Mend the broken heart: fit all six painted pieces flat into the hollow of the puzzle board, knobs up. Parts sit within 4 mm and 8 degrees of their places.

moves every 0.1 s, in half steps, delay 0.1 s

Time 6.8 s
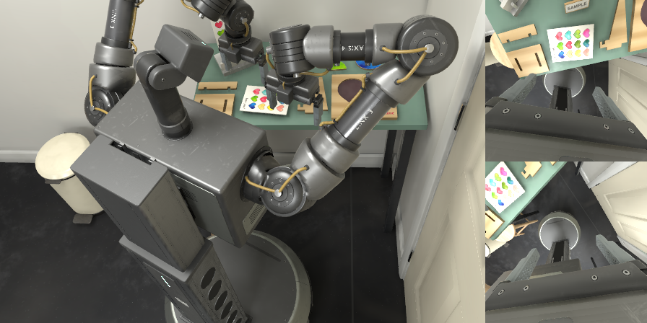C555 R495725434500600500584500446110e555656412 L464740486500600500585500447110e408650510

hold
B495500501
B484500504
B468500508
B454500512
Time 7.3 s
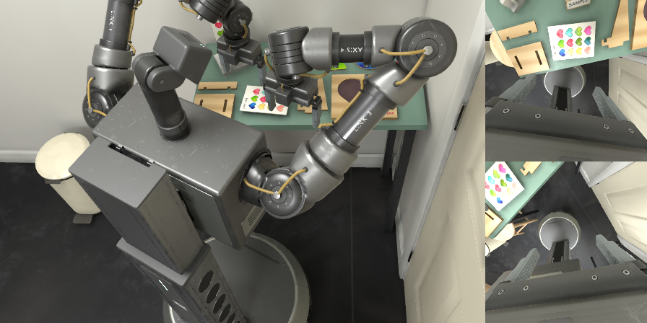C555 R494725432500600500585500447110e554656410 L462740484500600499585500447110e406650508

B446499514
B443499515
B447499513
B455500510
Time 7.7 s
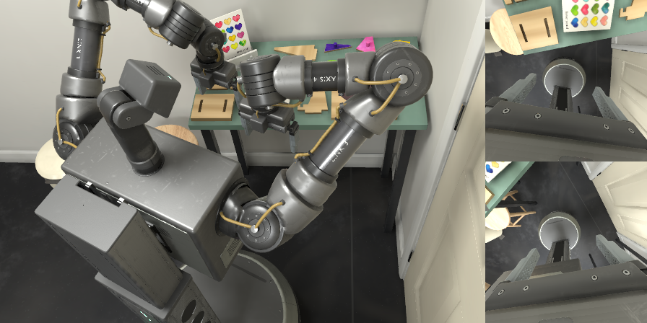C555 R479725414500600500587500450110e542656396 L445739464500600500587500451110e390650488

B466500507
B482500504
B496500500
B504500490
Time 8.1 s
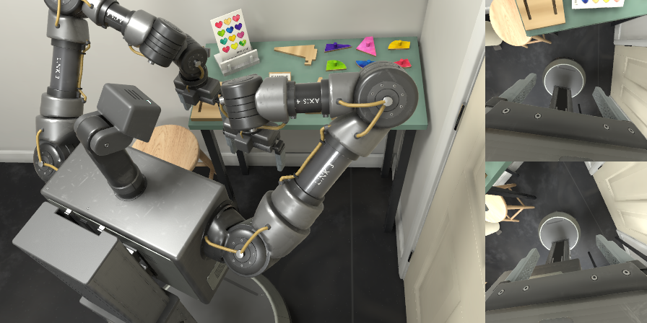C555 R472724404500600501588500452110e534656386 L437739454500600500588500452110e380650475

B507500479
B508500468
B510499458
L501498496 B513499449
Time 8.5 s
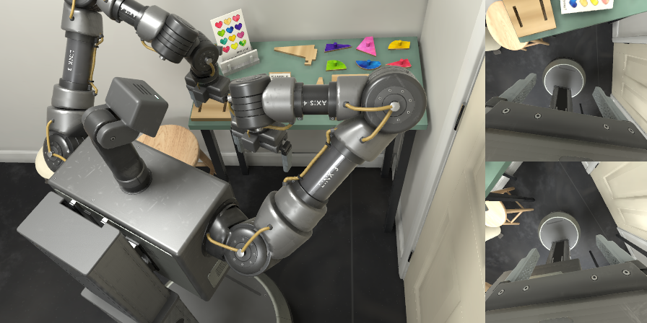C555 R477725403500600500584500446110e536656381 L445740455500600500584500446110e387650478

R503500500 B516499443
B518499436
B519499430
B520498425
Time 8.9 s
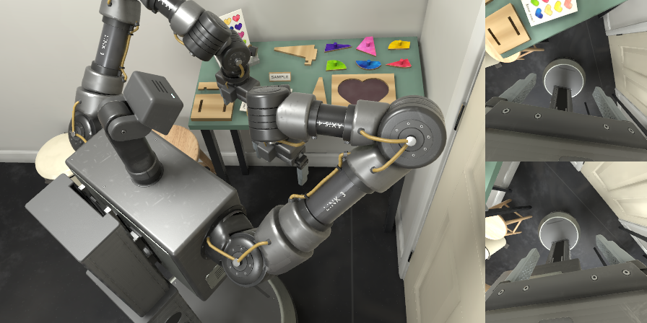C555 R487725395500600500573500432110e541656364 L465740452500600500573500432110e411650485

B521498422
L501500498 B521498421
B521498421
B521498421
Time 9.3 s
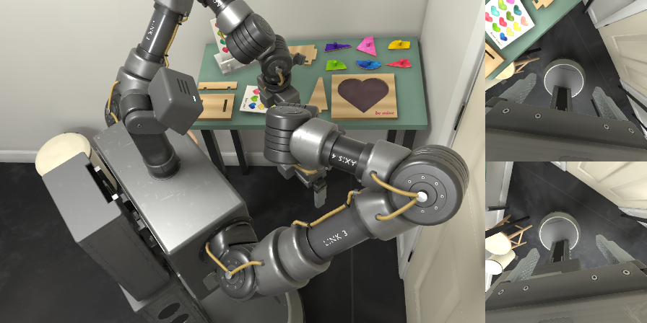C555 R497725382500600500555500416110e543656340 L490740443500600500555500417110e444650487

R499500498 B521498424
B520498426
B518498432
B517499438
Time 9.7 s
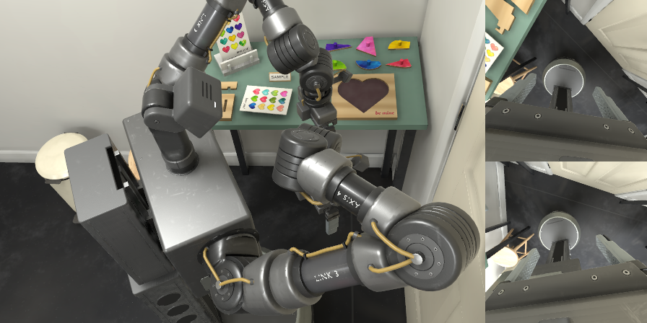C555 R504725368500600500534500406110e539656316 L511740428500600500535500406110e477650483

B515499446
B513499452
B510499461
B507499472
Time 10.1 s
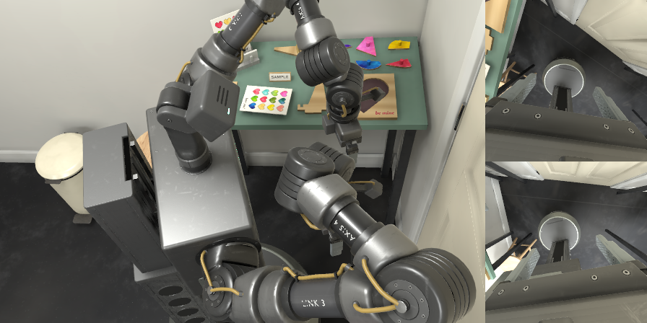C555 R507725358500600500519500402110e533656300 L523740416500600500520500402110e500650474

R498500502 L498498502 B505499481
hold
R501498504 L499500504
hold
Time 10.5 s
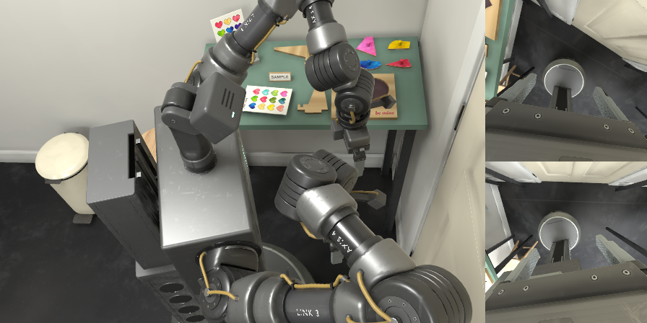C555 R508725355500600500515500401110e530656295 L526740413500600500515500401110e507650471

hold
hold
hold
hold
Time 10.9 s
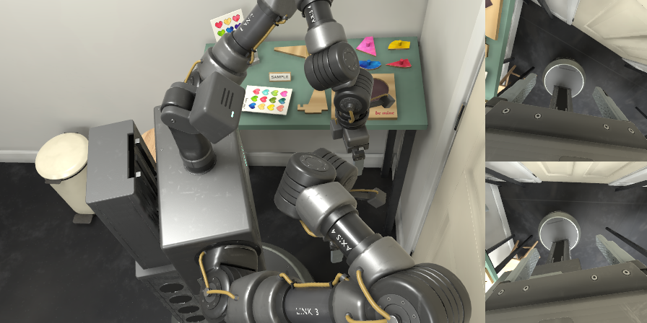C555 R508725355500600500515500401110e530656295 L526740413500600500515500401110e507650471

R498500500
hold
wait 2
B500500500 E506499
E525497
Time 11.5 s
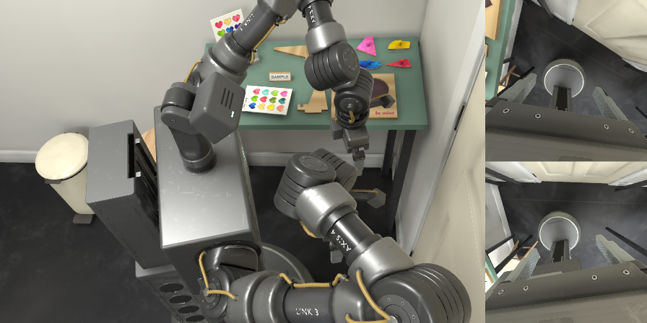C555 R508725355500600500515500401110e530656295 L526740413500600500515500401110e507650471

E555493
E589489
E619485
E639483
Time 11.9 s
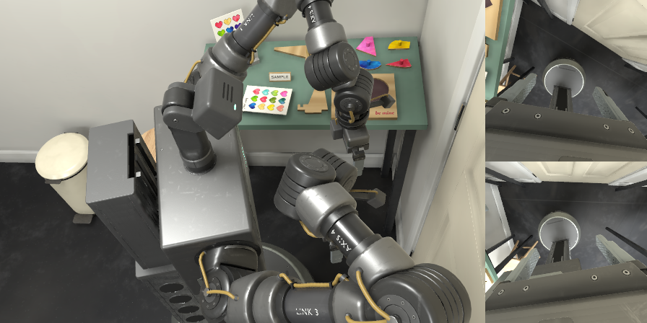C555 R508725355500600500515500401110e530656295 L526740413500600500515500401110e507650471

E648482
E644483
E629484
E602487
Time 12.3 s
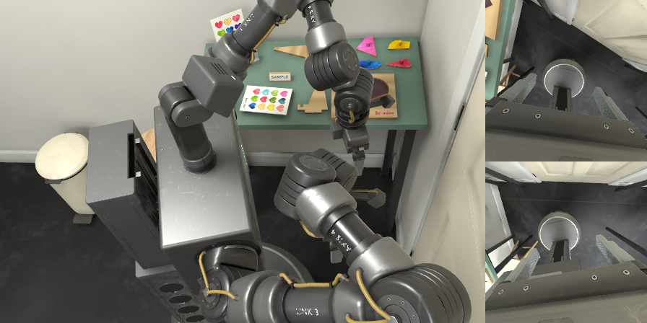C555 R508725355500600500515500401110e530656295 L526740413500600500515500401110e507650471

E568491
hold
hold
hold
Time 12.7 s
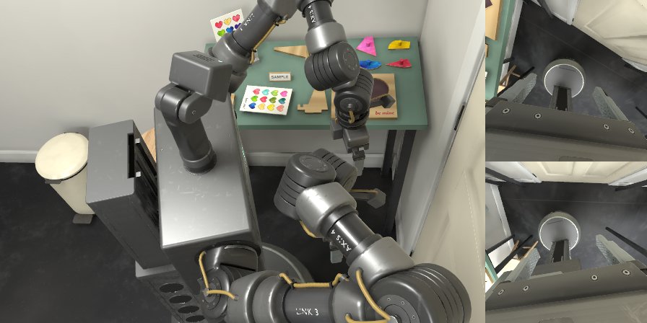C555 R508725355500600500515500401110e530656295 L526740413500600500515500401110e507650471

hold
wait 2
L499500503500498500460
L500504514500494500460
L501508532500486500460
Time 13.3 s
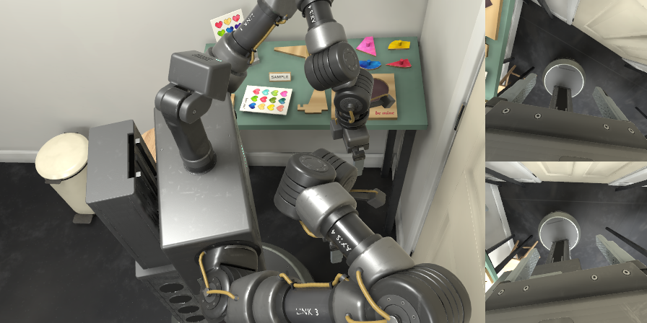C555 R508725355500600500515500401110e530656295 L526740413500600500516500401110e507650471

L502514563500472500460
L502520589500460500460
L503526607500452500460
L504528618500446500468e469528597
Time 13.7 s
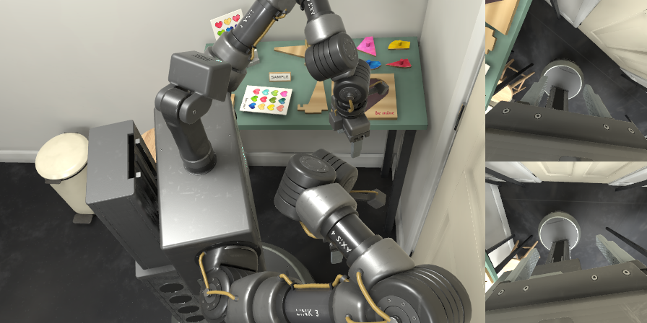C555 R508725355500600500515500401110e530656295 L526743425500600500533500406062e506653482

L504528623500444500500e461530596
L503528621500444500500e457534593
L503530621500444500500e456542587
L504530623502444499500e451542583
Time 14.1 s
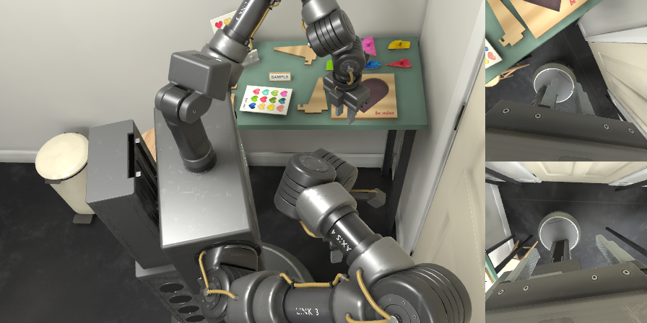C555 R508725355500600500515500401110e530656295 L527749450500600499568499426030e498660502

L503528621503444501500e450542574
L505526620503444501500e448542568
L505528620502446499500e448544564
L506528622502444499500e448542556
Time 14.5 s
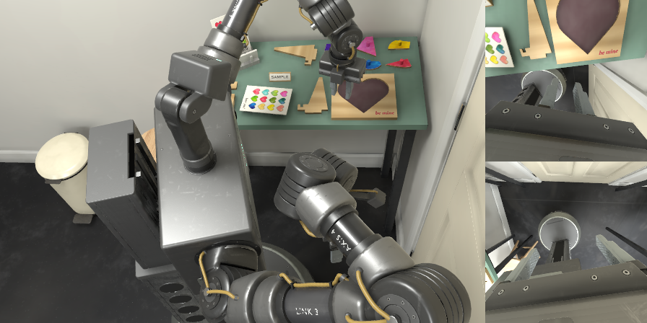C555 R508725355500600500515500401110e530656295 L528755476499600499592500460030e487670519

L504528623500444500500e451544550
L506528622502446499500e456538539
L506528622502444499500
L506528619502444499500
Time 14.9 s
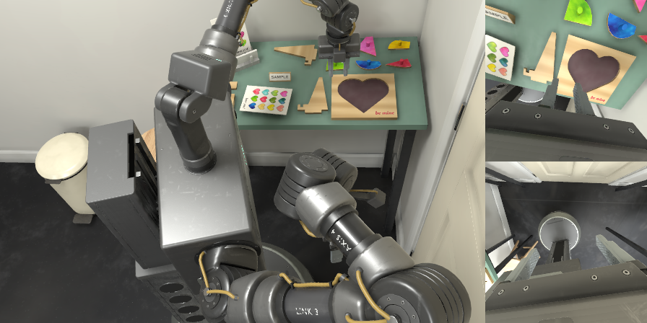C555 R508725355500600500515500401110e530656295 L528761501500600499600500499030e476679530

L505530610503450501500
L506532600503456501500
L505532575502466499500
L504528547502478499500
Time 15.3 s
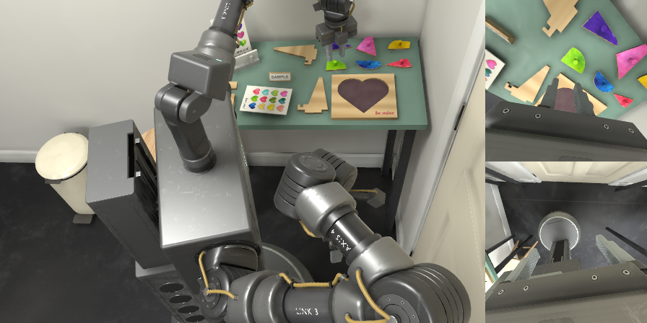C555 R508725355500600500515500401110e530656295 L529768525499600499593501536030e471687535

L505520523502490499500
L504512507
L502506499502500499500
hold
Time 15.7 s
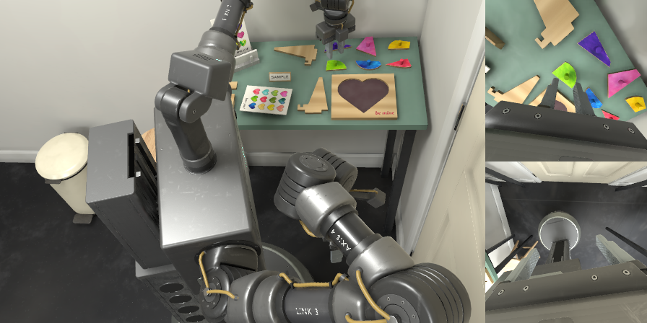C555 R508725355500600500515500401110e530656295 L530773531500600499589501545030e471690536

hold
hold
L500506500
L500512500
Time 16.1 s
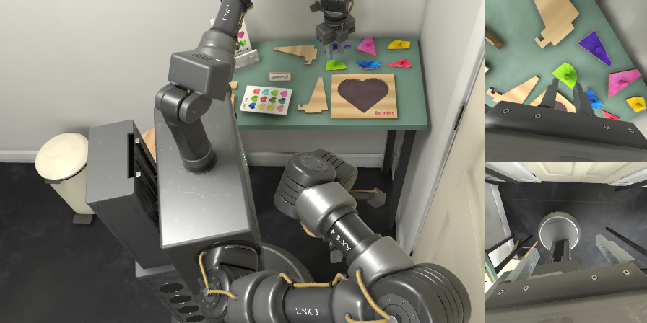C555 R508725355500600500515500401110e530656295 L530773531500600500589500545030e471690536

L501522502
L503530501
L500534500
L500532500
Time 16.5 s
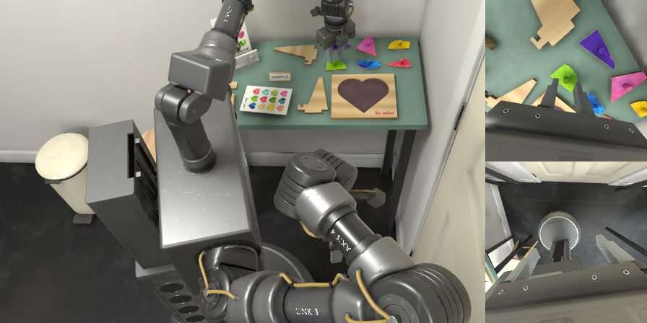C555 R508725355500600500515500401110e530656295 L530779531500600500589500545030e472692537

L500526500e503506501
L500516500e502498499
L500508500
hold
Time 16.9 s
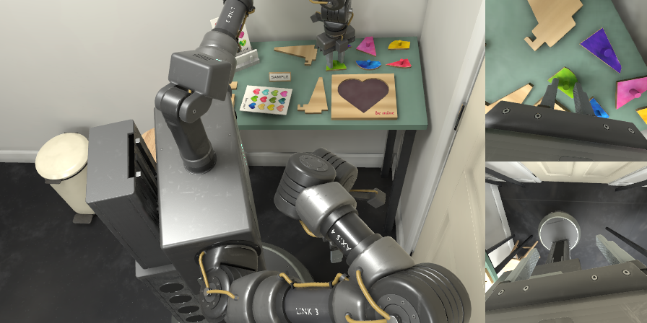C555 R508725355500600500515500401110e530656295 L530784531500600500589500545030e473693537

hold
L500498500500500500470
hold
hold
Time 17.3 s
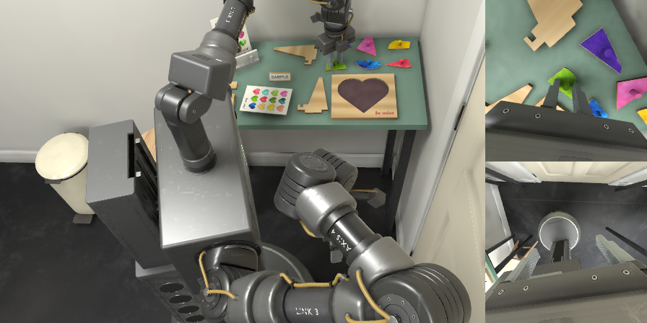C555 R508725355500600500515500401110e530656295 L530784532500600500589500545017e473693537

hold
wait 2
L499492498
L501480497500498500500
L500468493500488500500
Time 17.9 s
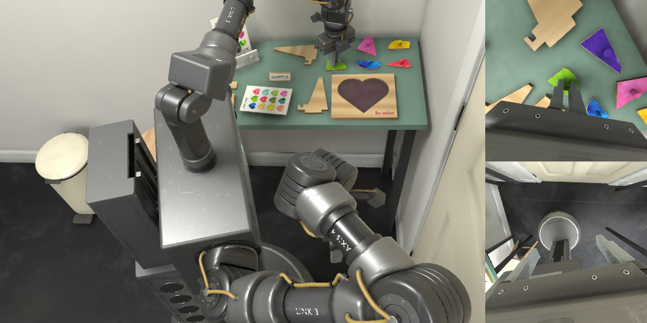C555 R508725355500600500515500401110e530656295 L530783531500600500589500545011e473693537

L501462487500474500500
L506466475500452500500
L507474462500432500500
L509486454500418500500
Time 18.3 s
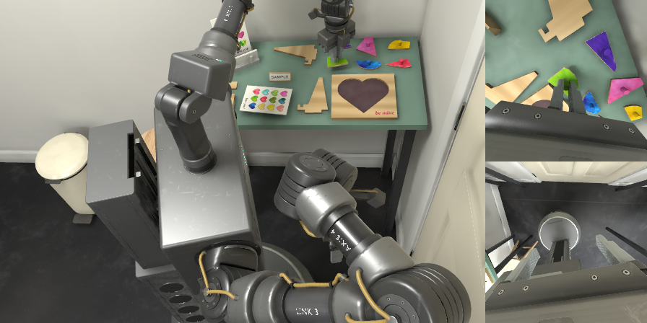C555 R508725355500600500515500401110e530656295 L530776529500600500579500562011e472691536

L510496451500410500500
L509500450500404500500e522498491
L509500450500402500500e521492489
L510498449499404498500
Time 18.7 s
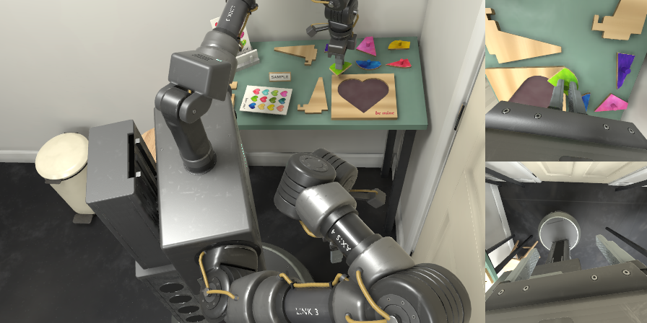C555 R508725355500600500515500401110e530656295 L532775519500600501526500596011e476690535

L510500449499404498500
L508502452498410501500
L508504460498420501500
L505506471500442500500
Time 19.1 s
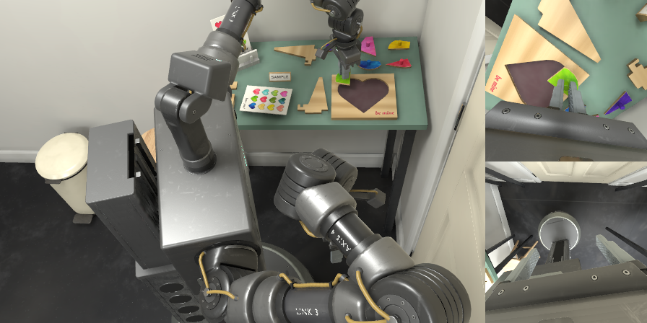C555 R508725355500600500515500401110e530656295 L534774508500600500460500592011e481690532

L503506479500462500500
L501504490500480500500
hold
hold
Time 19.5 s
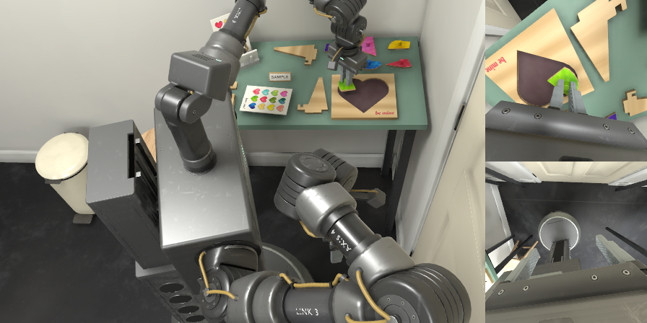C555 R508725355500600500515500401110e530656295 L535776504500600500434500575011e484691531

L500506500
L500512500497500499500e500500500
L500516500
L500516500500498500500
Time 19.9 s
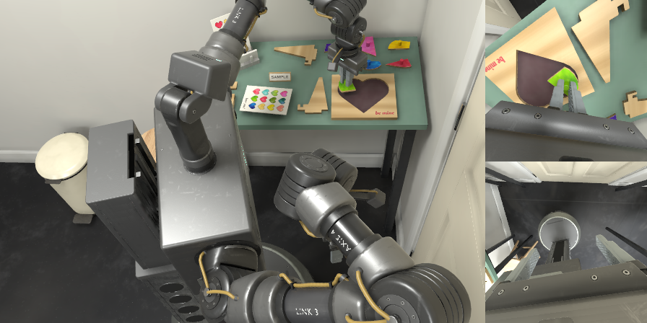C555 R508725355500600500515500401110e530656295 L535777504500600500433500575011e484691531

L500516500
L500514500
L498512501
L497510502
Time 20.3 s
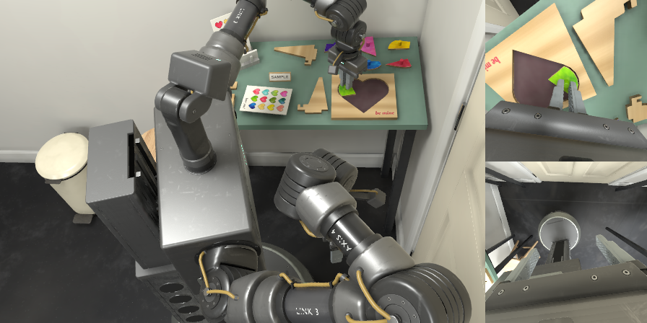C555 R508725355500600500515500401110e530656295 L535780504500600500433500574011e485693531

L496506500
L496504500
hold
L498502501500500500510
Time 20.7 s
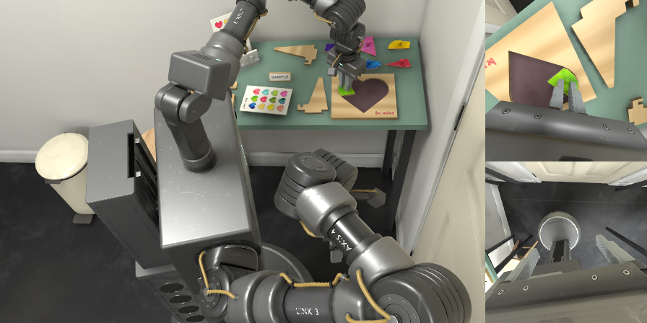C555 R508725355500600500515500401110e530656295 L535782504500600500433500574011e484694532

L498502501500500500508
hold
hold
hold
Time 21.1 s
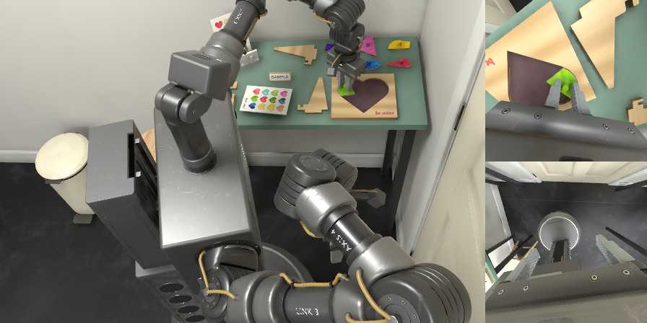C555 R508725355500600500515500401110e530656295 L534782504500600500433500574019e484694532

hold
L500490500
L501480502
L508470509500506500500
L517464520500514500511
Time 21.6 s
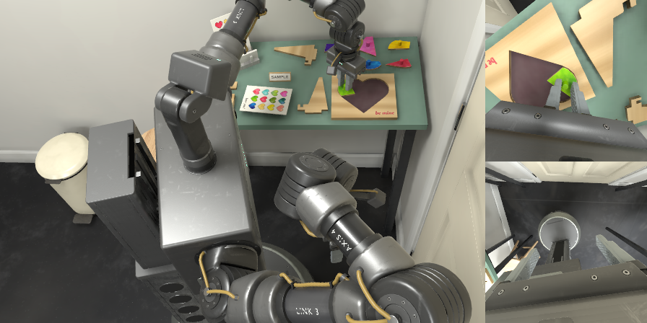C555 R508725355500600500515500401110e530656295 L534780504500600500433500574019e484693532

L532466536500528500500
L544476551500538500500
L556488562500544500500
L560496569502548499500
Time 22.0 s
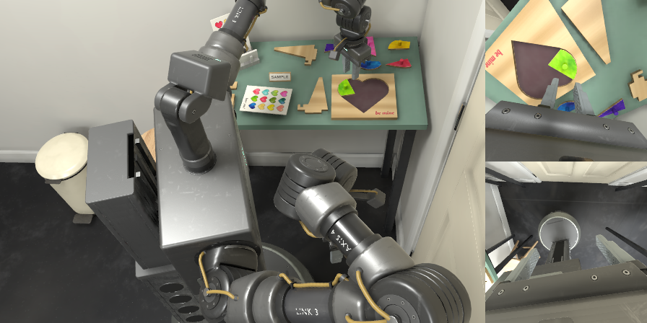C555 R508725355500600500515500401110e530656295 L541774511500600499447501585030e485690530

L558500565502548499500
L551500558502544499500e540490470
L539500544502532499500
L525498529502522499500
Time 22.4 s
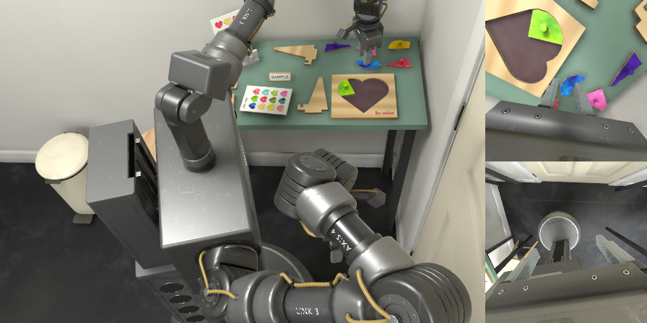C555 R508725355500600500515500401110e530656295 L552773525500600499478501598030e493689525

L511500514
L503500505
hold
hold
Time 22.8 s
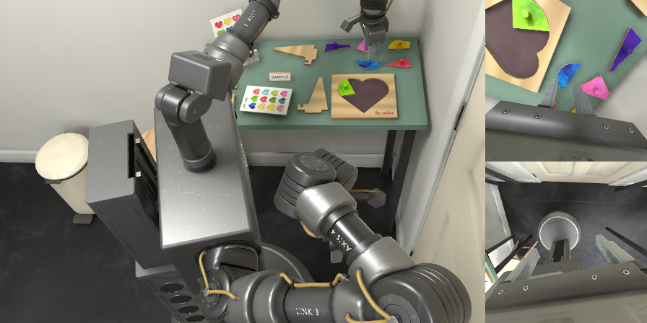C555 R508725355500600500515500401110e530656295 L556773529500600500488500599030e496688523

L500506500
L500514500
L500524500
L500530500
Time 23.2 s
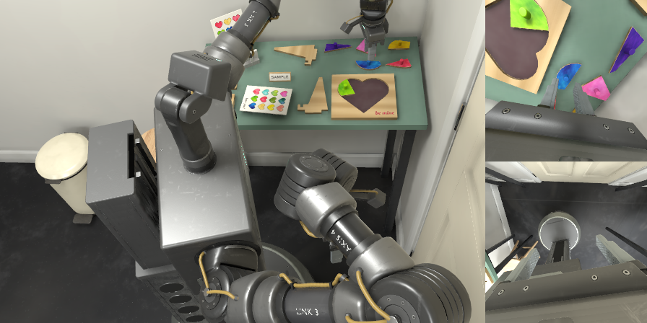C555 R508725355500600500515500401110e530656295 L556775529500600500488500599030e496689523

L500536500
L500534500
L500526500
L500518500
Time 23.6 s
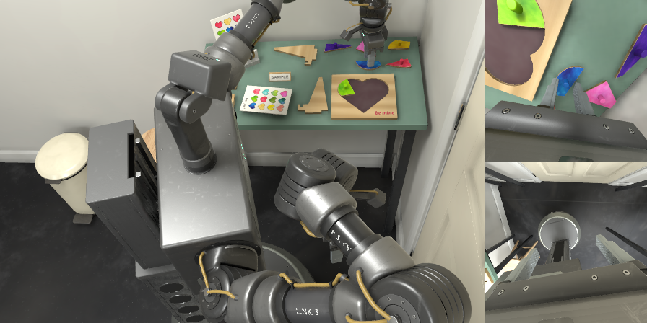C555 R508725355500600500515500401110e530656295 L556782529500600500488500599030e497693523

hold
hold
hold
L500500500500500500470
hold
